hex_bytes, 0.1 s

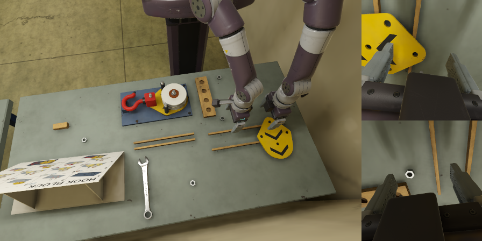R 208 748 332, 0 100 0, 15 0 -99, 94. L 357 749 345, 0 100 -1, -15 1 99, 94. Base. Camera 816, 0 92 40, 100 0 0

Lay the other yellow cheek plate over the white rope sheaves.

7EC7F27F77FC80680000581480E7F3800800800000838838801
